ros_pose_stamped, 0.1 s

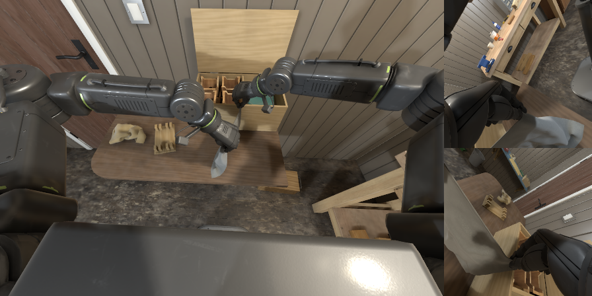R 568 -42 223, 32 -2 -95, 27 96 7, 0, tips 13 35 106, 18 41 105, 6 40 106, -8 36 47, -18 35 43. L 375 4 216, 21 2 -98, 27 96 8, 0, tips 10 -37 105, 19 -41 105, 4 -43 107, -9 -36 47, -18 -35 43. Base. Head 3 57. Camera 124 4 612, 54 3 -84, 5 -100 0
right_pose: {position: {x: 0.5681, y: -0.0416, z: 0.2225}, orientation: {x: 0.141, y: 0.977, z: 0.013, w: 0.162}}
right_gripper: {position: 0.0000}
right_thumb: {thumb_x: 0.0133, thumb_y: 0.0346, thumb_z: 0.1056}
right_index: {index_x: 0.0181, index_y: 0.0410, index_z: 0.1051}
right_middle: {middle_x: 0.0063, middle_y: 0.0400, middle_z: 0.1061}
right_ring: {ring_x: -0.0085, ring_y: 0.0361, ring_z: 0.0471}
right_little: {little_x: -0.0182, little_y: 0.0348, little_z: 0.0428}
left_pose: {position: {x: 0.3754, y: 0.0040, z: 0.2156}, orientation: {x: 0.142, y: 0.984, z: 0.027, w: 0.104}}
left_gripper: {position: 0.0000}
left_thumb: {thumb_x: 0.0101, thumb_y: -0.0373, thumb_z: 0.1050}
left_index: {index_x: 0.0190, index_y: -0.0415, index_z: 0.1053}
left_middle: {middle_x: 0.0042, middle_y: -0.0430, middle_z: 0.1073}
left_ring: {ring_x: -0.0088, ring_y: -0.0359, ring_z: 0.0467}
left_little: {little_x: -0.0184, little_y: -0.0352, little_z: 0.0425}
base: {forward: 0.0000, left: 0.0000, turn_left: 0.000}
head: {pan: 0.051, tilt: 1.002}

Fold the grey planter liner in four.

right_pose: {position: {x: 0.5626, y: -0.0629, z: 0.2069}, orientation: {x: 0.143, y: 0.976, z: 0.026, w: 0.163}}
right_thumb: {thumb_x: 0.0150, thumb_y: 0.0573, thumb_z: 0.0962}
right_index: {index_x: 0.0165, index_y: 0.0311, index_z: 0.1016}
right_middle: {middle_x: 0.0037, middle_y: 0.0301, middle_z: 0.1002}
right_ring: {ring_x: -0.0089, ring_y: 0.0357, ring_z: 0.0465}
right_little: {little_x: -0.0176, little_y: 0.0341, little_z: 0.0433}
left_pose: {position: {x: 0.3698, y: -0.0163, z: 0.2012}, orientation: {x: 0.142, y: 0.983, z: 0.035, w: 0.111}}
left_thumb: {thumb_x: 0.0149, thumb_y: -0.0587, thumb_z: 0.0966}
left_index: {index_x: 0.0166, index_y: -0.0306, index_z: 0.1007}
left_middle: {middle_x: 0.0043, middle_y: -0.0309, middle_z: 0.1003}
left_ring: {ring_x: -0.0090, ring_y: -0.0361, ring_z: 0.0465}
left_little: {little_x: -0.0178, little_y: -0.0344, little_z: 0.0433}
base: {forward: 0.0000, left: 0.0002, turn_left: 0.000}
